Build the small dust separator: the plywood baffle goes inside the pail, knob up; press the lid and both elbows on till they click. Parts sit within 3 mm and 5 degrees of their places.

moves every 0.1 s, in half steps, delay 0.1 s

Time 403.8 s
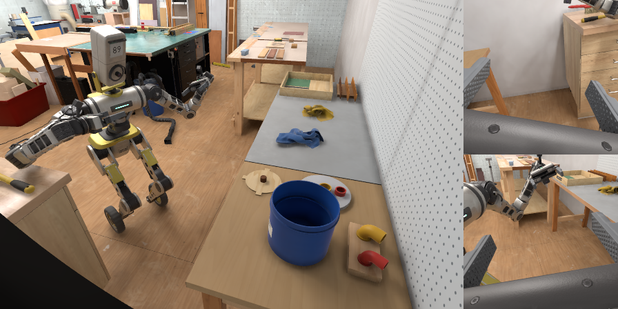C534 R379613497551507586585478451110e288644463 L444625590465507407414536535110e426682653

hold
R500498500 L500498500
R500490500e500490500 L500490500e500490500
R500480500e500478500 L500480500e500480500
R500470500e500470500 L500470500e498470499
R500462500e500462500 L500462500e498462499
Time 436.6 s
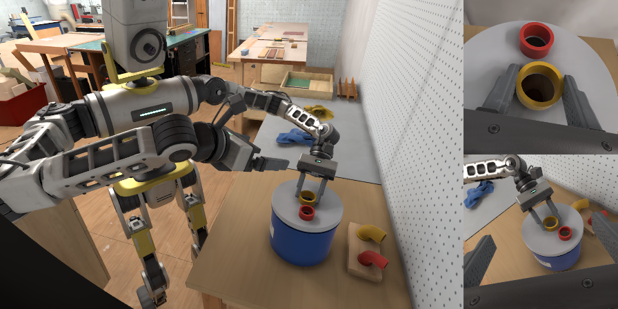C534 R519575364571546552559500419110e411568325 L556634387463560429412500547048e545602491

L499506502500500500514
hold
L500504500
hold
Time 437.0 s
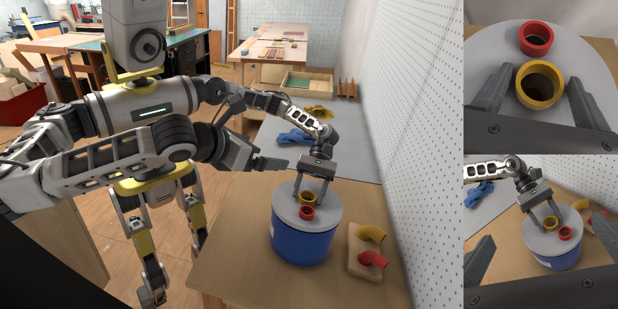C534 R519575364571546552559500419110e411568325 L555635388463560429412500547062e544602491

hold
hold
L502480505
L504456510
L509436515502498501500
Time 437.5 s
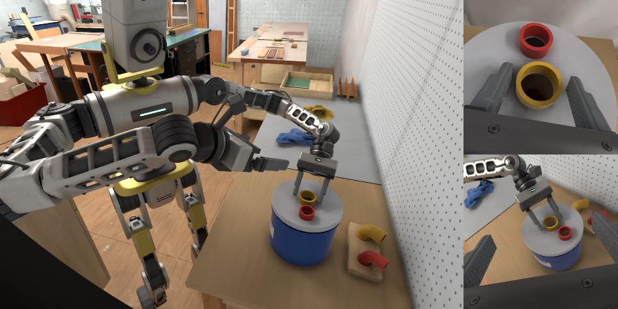C534 R519575364571546552559500419110e411568325 L556630389463560429412500547062e545599492

L516430515503496499500
L533446503508486497500
L550466488513476494500
L561478477516470493500
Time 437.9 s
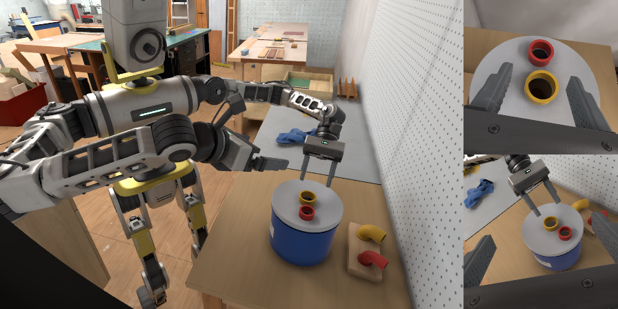C534 R519575364571546552559500419110e411568325 L563619389471565430407499537062e547592492

L563484474517470494500
L563488472517470496500
L561490471517470496500
L560494470517470496500
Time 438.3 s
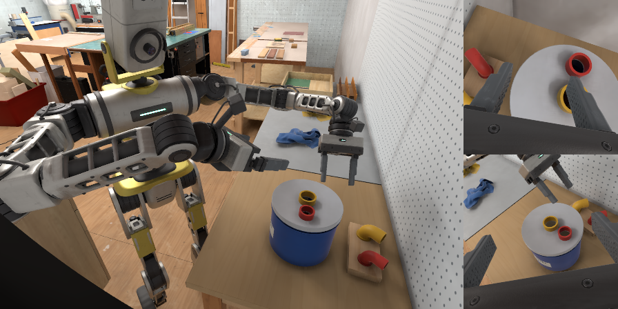C534 R519575364571546552559500419110e411568325 L576616383489575434401499516062e551595481

L560500470516470498500
L556514469517470500500
L550530468517470500500
L541544473517470500500
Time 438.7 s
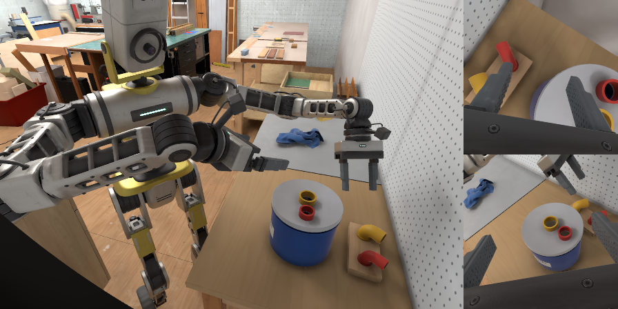C534 R519575364571546552559500419110e411568325 L588619376503583444400499493062e554597467

L532552479517470500500
L524558484516470502500
L520562487516470502500
L518564488516470504500
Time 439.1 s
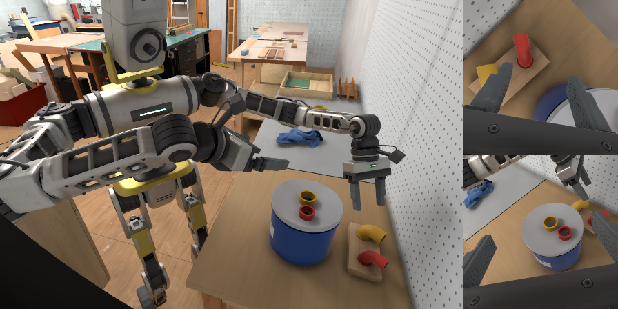C534 R519575364571546552559500419110e411568325 L594631372513589457404499471062e553599457

L515566489515470506500
L512566492515470506500
L511564494515470506500
L509566493514470508500
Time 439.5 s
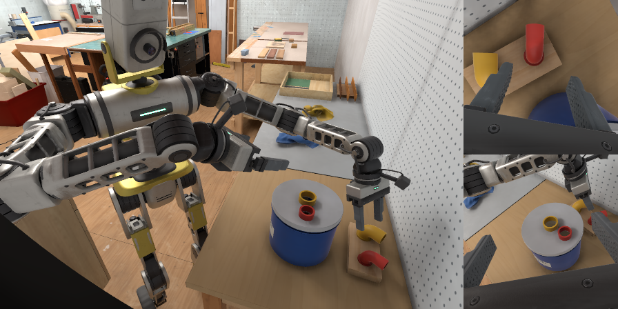C534 R519575364571546552559500419110e411568325 L597645370517594471413500450062e551602448

L509566493512472507500
L507558492507482503500
L506546491
L504526495
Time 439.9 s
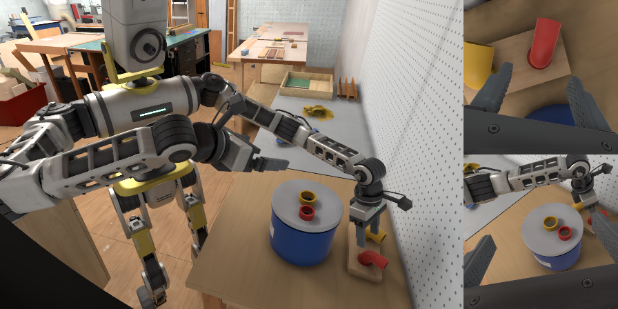C534 R519575364571546552559500419110e411568325 L599658368517596479421500438062e549604440

hold
hold
hold
L503522497
L505544493498502499500
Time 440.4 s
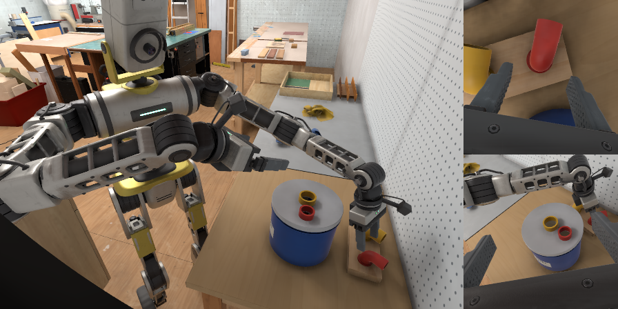C534 R519575364571546552559500419110e411568325 L599659368517596479421500439062e548604438

L506554490
L508552490
L508544490500502500500
L505536493
